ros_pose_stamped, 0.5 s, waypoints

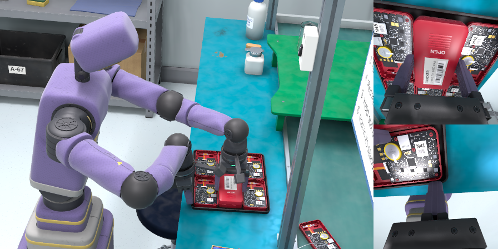R 371 -90 772, 21 1 -98, 4 -100 0, 0. L 479 -37 785, 1 -6 -100, -100 -4 -1, 63. Camera 408 -1341 1878, -4 82 -57, 100 8 5
right_pose: {position: {x: 0.3715, y: -0.0899, z: 0.7725}, orientation: {x: -0.994, y: -0.022, z: -0.108, w: 0.004}}
right_gripper: {position: 0.0000}
left_pose: {position: {x: 0.4792, y: -0.0373, z: 0.7846}, orientation: {x: 0.721, y: -0.692, z: 0.025, w: 0.020}}
left_gripper: {position: 0.0630}

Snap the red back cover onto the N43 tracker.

right_pose: {position: {x: 0.3707, y: -0.0905, z: 0.7678}, orientation: {x: -0.994, y: -0.022, z: -0.104, w: 0.003}}
left_pose: {position: {x: 0.4792, y: -0.0372, z: 0.7802}, orientation: {x: 0.721, y: -0.692, z: 0.027, w: 0.022}}
left_gripper: {position: 0.0680}
